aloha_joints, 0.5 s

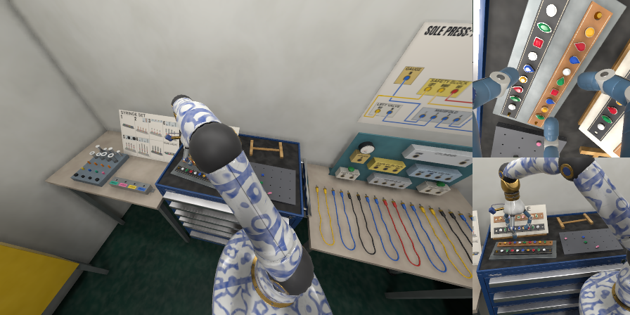R joints -44 35 -27 78 16 71 51, 533 233 1074, 0 0 -100, 82 -58 0, 67, tips 0 -47 146, 34 20 142, -33 19 140. Torso joints 582. Base. Camera 18 138 1605, 66 -11 -74, -17 -99 0
[-0.761, 0.612, -0.475, 1.362, 0.282, 1.237, 0.884, 0.47, 0.000, -0.047, 0.146, 0.034, 0.020, 0.142, -0.033, 0.019, 0.140, 0.582, 0.000, 0.000, 0.000]

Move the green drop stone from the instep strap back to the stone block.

[-0.688, 0.643, -0.442, 1.423, 0.285, 1.138, 0.718, 0.20, 0.000, -0.027, 0.133, 0.019, 0.011, 0.132, -0.017, 0.010, 0.132, 0.582, 0.000, 0.000, 0.000]
